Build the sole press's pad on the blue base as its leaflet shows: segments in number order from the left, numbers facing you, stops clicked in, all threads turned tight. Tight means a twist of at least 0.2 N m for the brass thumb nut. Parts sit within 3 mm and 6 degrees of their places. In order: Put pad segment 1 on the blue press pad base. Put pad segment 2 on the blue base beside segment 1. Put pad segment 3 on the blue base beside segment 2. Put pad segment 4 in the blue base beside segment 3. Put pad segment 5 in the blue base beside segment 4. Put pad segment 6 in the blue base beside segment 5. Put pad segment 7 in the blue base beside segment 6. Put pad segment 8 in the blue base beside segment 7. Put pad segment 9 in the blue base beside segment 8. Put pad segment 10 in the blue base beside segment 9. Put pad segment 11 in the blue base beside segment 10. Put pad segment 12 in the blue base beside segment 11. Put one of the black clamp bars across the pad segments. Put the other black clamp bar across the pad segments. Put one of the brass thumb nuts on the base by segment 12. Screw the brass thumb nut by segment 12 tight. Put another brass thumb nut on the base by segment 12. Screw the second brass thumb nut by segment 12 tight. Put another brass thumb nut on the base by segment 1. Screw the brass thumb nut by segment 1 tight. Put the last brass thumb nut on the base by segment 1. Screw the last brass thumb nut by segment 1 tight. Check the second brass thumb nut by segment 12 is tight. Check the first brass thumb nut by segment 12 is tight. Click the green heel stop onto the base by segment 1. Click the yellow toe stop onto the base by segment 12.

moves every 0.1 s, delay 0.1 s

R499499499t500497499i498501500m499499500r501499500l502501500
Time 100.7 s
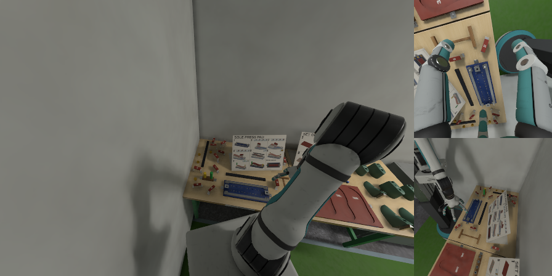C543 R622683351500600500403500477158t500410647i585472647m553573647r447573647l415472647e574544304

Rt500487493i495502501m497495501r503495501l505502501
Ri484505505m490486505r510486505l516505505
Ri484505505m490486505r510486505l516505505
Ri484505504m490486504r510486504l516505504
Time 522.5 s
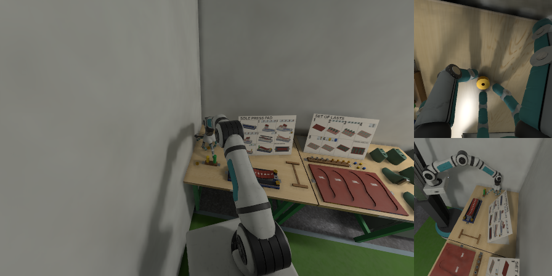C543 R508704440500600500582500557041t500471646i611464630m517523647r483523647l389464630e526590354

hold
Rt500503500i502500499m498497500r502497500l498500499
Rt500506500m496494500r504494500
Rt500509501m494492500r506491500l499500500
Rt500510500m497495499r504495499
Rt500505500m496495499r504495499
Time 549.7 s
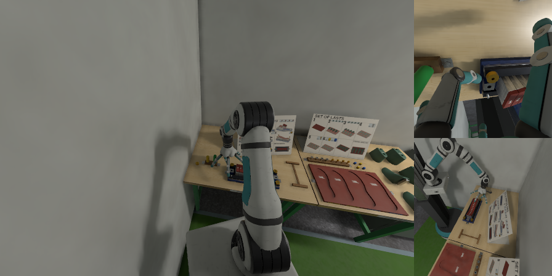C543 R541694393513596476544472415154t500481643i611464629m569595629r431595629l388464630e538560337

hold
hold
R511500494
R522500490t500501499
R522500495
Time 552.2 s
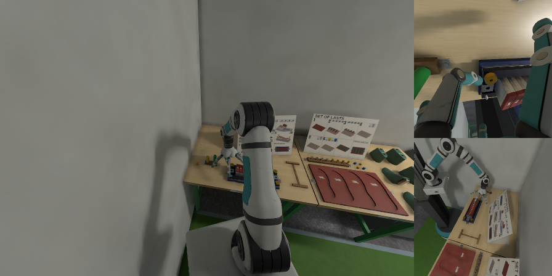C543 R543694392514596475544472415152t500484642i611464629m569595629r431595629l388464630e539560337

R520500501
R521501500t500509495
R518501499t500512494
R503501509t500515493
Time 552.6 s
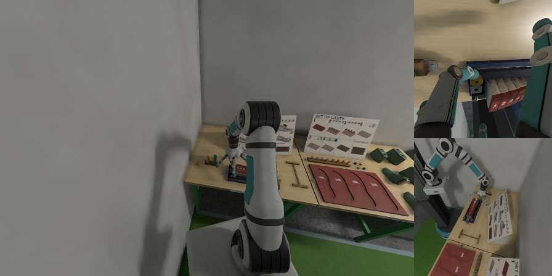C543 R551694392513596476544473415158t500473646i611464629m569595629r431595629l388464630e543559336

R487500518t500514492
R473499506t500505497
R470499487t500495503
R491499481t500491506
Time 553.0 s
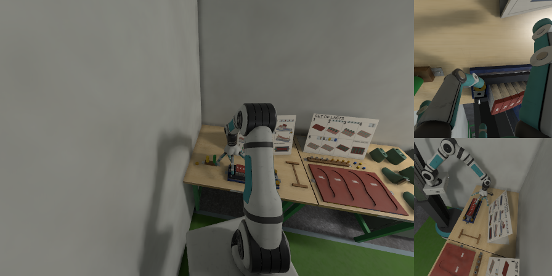C543 R546694396513596475544472415148t500490637i611464629m569595629r431595629l388464630e540562339

R515499486t500492505
R522499496t500495503
R520501501t500500499
R521502500t500508495
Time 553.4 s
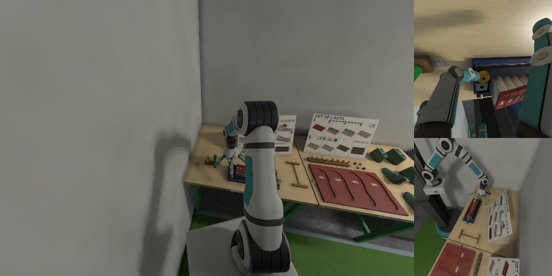C543 R547694392513596476544473415158t500475646i611464629m569595629r431595629l388464630e541559337

R518501499t500512494
R503500509t500516492
R487500518t500516491
R473500506t500505497
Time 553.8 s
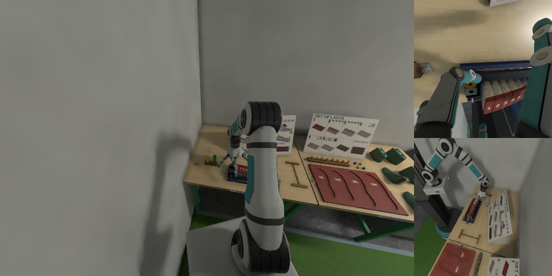C543 R552694394513596475544472415152t500484641i611464629m569595629r431595629l388464630e543561338

R470499487t500495504
R491498481t500490507
R515499486t500491506
R522499496t500494504
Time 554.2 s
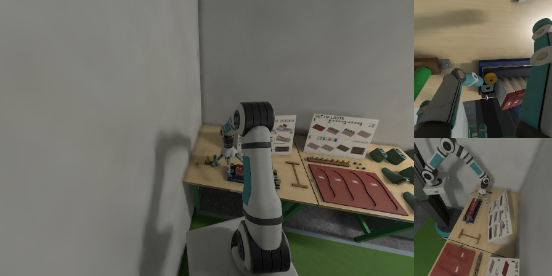C543 R543694392514596475544472415151t500485641i611464629m569595629r431595629l388464630e539560337

R521500501t500499500
R521502500t500507495
R518502499t500511495
R503500509t500515493
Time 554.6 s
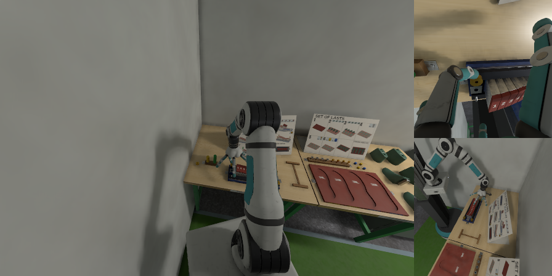C543 R551694392513596476544473415158t500473646i611464629m569595629r431595629l388464630e543560337

R487499518t500515492
R474499506t500503498
R469498488t500495503
R480497486t500491506
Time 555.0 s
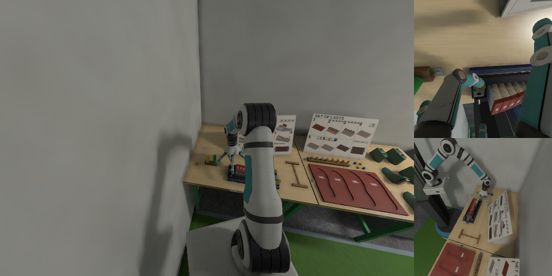C543 R546694396513596475544472415147t500490638i611464629m569595629r431595629l388464630e540562339

Rt500493505
Rt500495503
hold
hold
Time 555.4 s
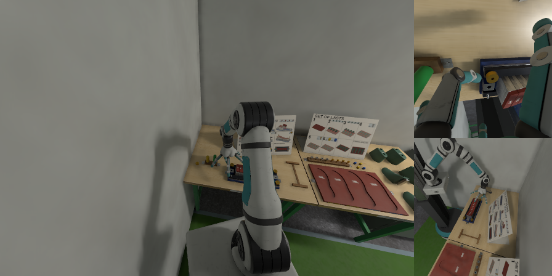C543 R541694393513596475544472415154t500480644i611464629m569595629r431595629l388464630e538560337

R500499499
Rt500500499
Rt500501499
R501497500
R501488500
R500478499
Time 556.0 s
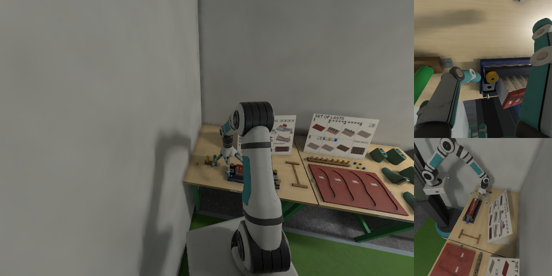C543 R541693393513596475544472415154t500479644i611464629m569595629r431595629l388464630e538560337

R500476498
R501480499
R501489500
hold
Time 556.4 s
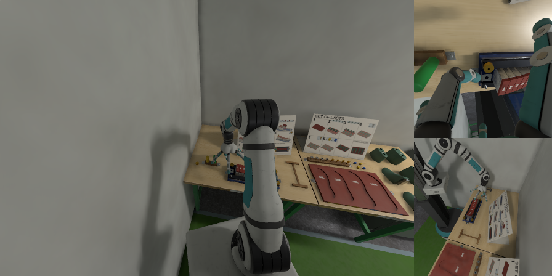C543 R541684393513596476544472415154t500480644i611464629m569595629r431595629l388464630e538556333

hold
Rt500496500m499500500r501499500
Rm492490509r508490509
Rm491488510r509488510
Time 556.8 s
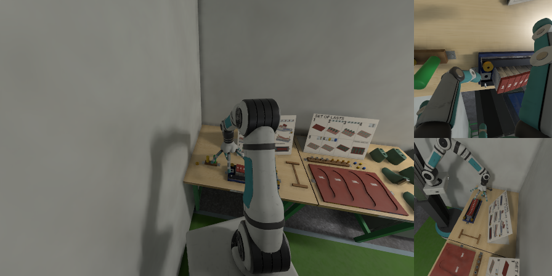C543 R541684393513596475544472415154t500479644i611464629m569594630r431595630l388464630e538555333

Rm491488510r509488510
Rm491487509r509487509
Rm491487508r509487508
Rm490487507r510487507
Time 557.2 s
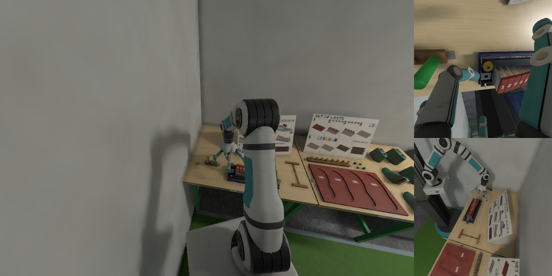C543 R541684393513596475544472415135t500476644i611464629m559582640r441581641l388464630e538555333

Rt500499501m490486506r510486506
Rt500498501m490486505r510486505
Rt500498502m490486504r510486504
Rt500497502m490486503r510486503
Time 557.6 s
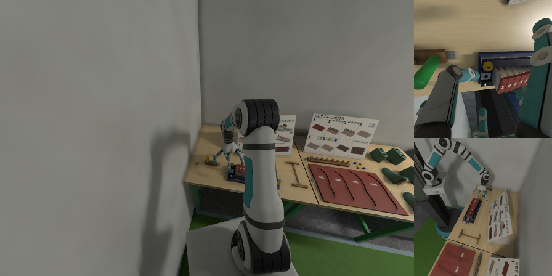C543 R541684393513596475544472415109t500475644i611464629m547565649r452565649l388464630e538555333

Rm490486502r510486502
R501498499500499501500m490486501r510486501
R501496499499492502500m490486500r510486500
R501493499498483504500m490486499r510486499
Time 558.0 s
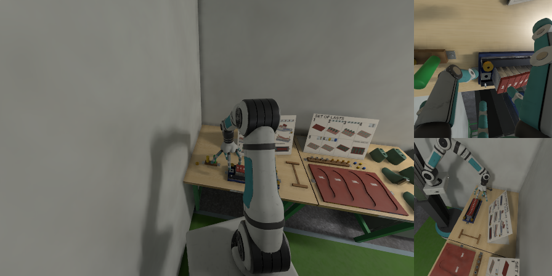C543 R541684393513596475545472415084t500472646i611464629m536549652r464549652l388464630e538555333

R500489499497472507500m490486498r510486498
R500487499496463509500m490486497r510487497
R501488499495459510500m490487496r510487496
R502489499495458510500m493490497r507490497
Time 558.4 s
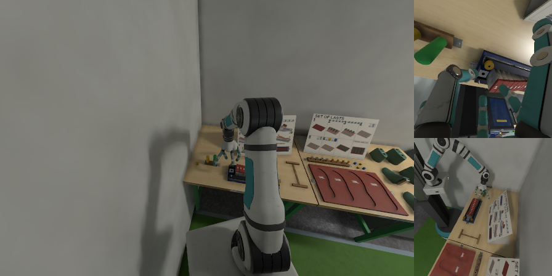C543 R541680393513596476577475441057t500472646i611464629m524533650r476533650l388464630e538553330

R502489500495458510500
R502489499494458509500
R502490499494458509500
R502491500495457510500
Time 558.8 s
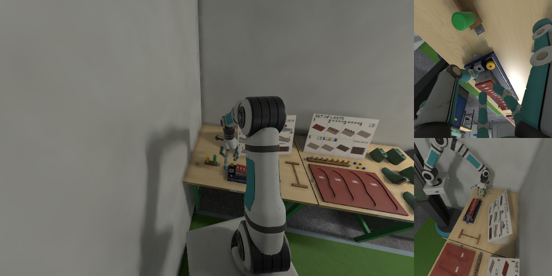C543 R542675393514596477599486502042t500472646i611464629m517523647r483523647l388464630e539551328

R503491500494457510500
R503492500494458509500
R505494500494458509500
R506496500494457509500
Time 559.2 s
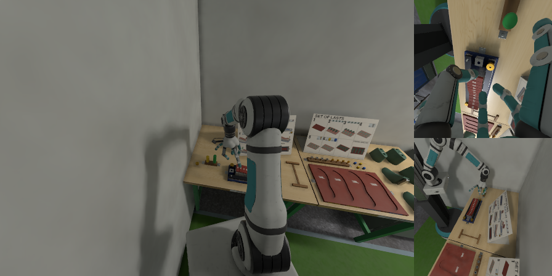C543 R543672393515596478578502563041t500472646i611464629m517523647r483523647l388464630e539550326

R506500500494457509500
R505504499494458509500
R504506499494458509500
R503506500494457508500
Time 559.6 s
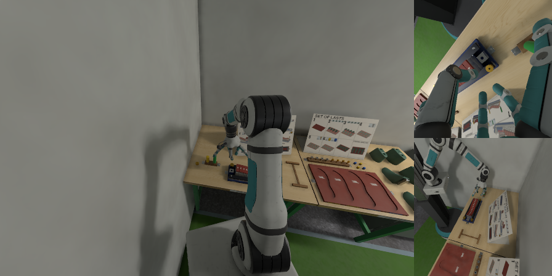C543 R545672394515597479522517596041t500472646i611464629m517523647r483523647l388464630e540549326

R502507500494457508500
R502507499494458508500
R502507499494458508500
R502507499493457508500
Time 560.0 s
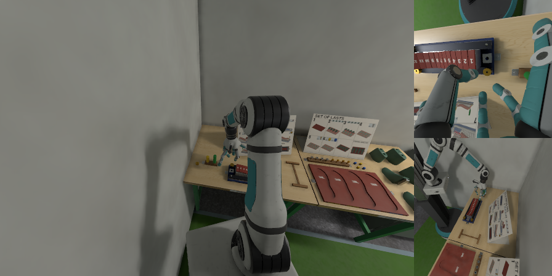C543 R546675394516597480458525587041t500472646i611464629m517523647r483523647l388464630e540550327

R501508499493457508500
R501508499494457508500
R501507499494457508500
R501507499493458508500
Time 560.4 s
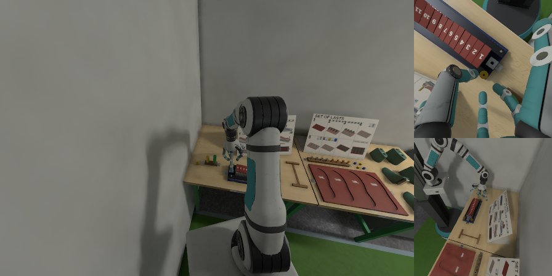C543 R546679394517597482411523539041t500472646i611464629m517523647r483523647l388464630e539551328

R501508499493458507500
R501509499493457507500
R501510499493457507500
R501510499493458507500
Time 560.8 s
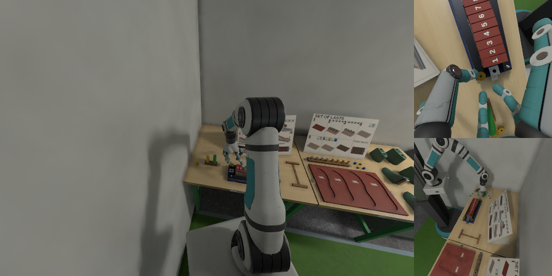C543 R546683394518597482404513474041t500472646i611464629m517523647r483523647l388464630e539553330

R501510499494460507500
R500511499494464506500
R501511499496473504500
R501511500497483503500
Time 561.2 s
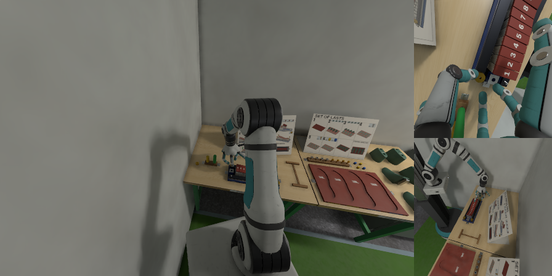C543 R546688394519597483436499423041t500472646i611464629m517523647r483523647l388464630e539555332

R501512499499492502500
R500513499
R500510499
R501508499
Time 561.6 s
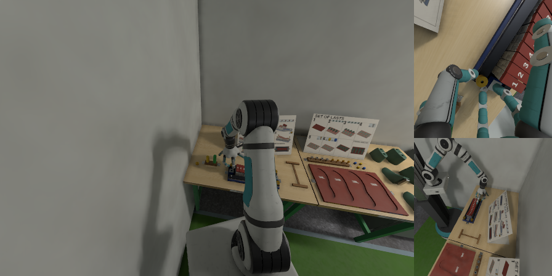C543 R546693394518597484449495414041t500472646i611464629m517523647r483523647l388464630e539558335

R501504500
hold
hold
hold
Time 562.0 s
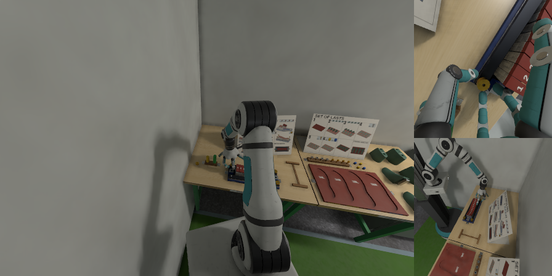C543 R546696394518597484449496414041t500472646i611464629m517523647r483523647l388464630e539559336

Rt500503500i502500500m497496499r503496499l499499499
Rt500506500m495494499r505494499
Rt500510500i501500500m493491500r507491500
Rt500511500m493491500r507491500
Rt500504499m499498499r501498499
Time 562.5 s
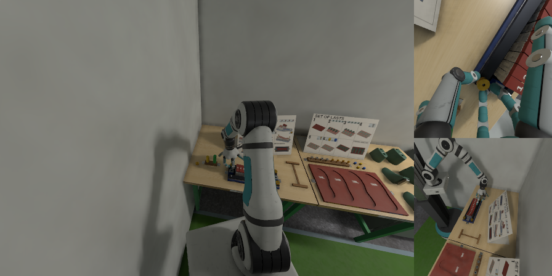C543 R546696394518597484449496414026t500479647i613463629m512517647r488517647l388463629e539559336

Rt500510493i497501503m495492494r505492494l501500501
Rt500520486i494502505m489485488r511485488l503501503
Rt500526482i494502505m486480485r514481485l505502505
R500499499i494502505m487481486l506502505
